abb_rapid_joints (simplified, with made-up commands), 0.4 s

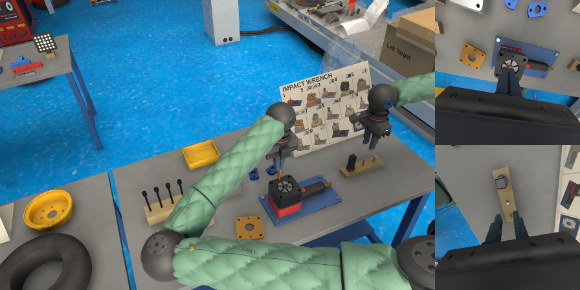R joints 78 60 -85 133 -99 90 -7, 564 -231 133, 0 0 -100, 98 -19 0, 24. L joints 75 47 -73 124 84 -100 65, 626 144 193, 0 0 -100, -19 -98 0, 2. Torso joints 660. Camera 3 675 1035, 66 -33 -67, -52 -85 -9
T_ROB_R: MoveAbsJ [78.5,60.2,-85.4,132.5,-98.5,89.8,-6.9], v10, fine, tool0;
T_ROB_R: g_MoveTo 23.6;
T_ROB_L: MoveAbsJ [74.8,46.7,-72.7,124.2,84.1,-100.4,64.6], v10, fine, tool0;
T_ROB_L: g_MoveTo 2.4;
Set_torso [660.5];

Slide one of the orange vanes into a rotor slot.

T_ROB_R: MoveAbsJ [78.5,60.2,-85.4,132.6,-98.6,89.8,-6.9], v10, fine, tool0;
T_ROB_L: MoveAbsJ [74.7,45.4,-73.7,124.4,83.6,-99.8,66.2], v50, fine, tool0;
T_ROB_L: g_MoveTo 0.0;
